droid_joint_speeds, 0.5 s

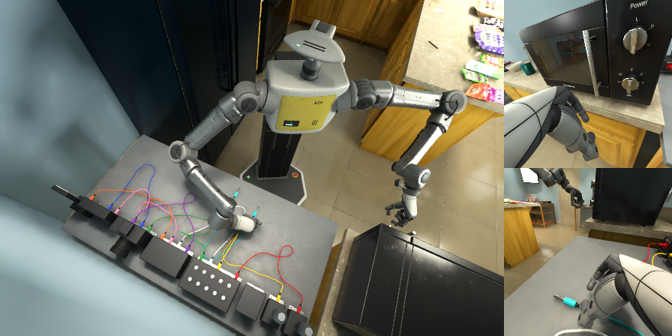R joints 16 53 -32 111 93 -65 -18, 446 -223 49, -43 25 -87, 50 87 0, 10, tips 17 32 123, 18 70 124, 7 47 80, -11 44 71. L joints 5 89 -41 126 23 -32 98, 514 403 161, 10 -36 -93, -97 -26 0, 10, tips 17 -32 123, 18 -70 124, 7 -47 81, -11 -43 71. Torso joints 827. Base. Camera 795 -294 1229, -47 7 -88, 7 100 4

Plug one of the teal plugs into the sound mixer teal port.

[-0.16, -0.06, -0.07, 0.04, -0.21, 0.17, 0.08, 0.90, 0.000, 0.000, 0.000, 0.000, 0.000, 0.000, 0.000, 0.000, 0.000, 0.000, 0.000, 0.000, 0.01, 0.00, -0.01, 0.00, 0.01, 0.00, -0.01, 0.90, 0.000, 0.000, 0.000, 0.000, 0.000, 0.000, 0.000, 0.000, 0.000, 0.000, 0.000, 0.000, 0.000, 0.000, 0.000, 0.000]
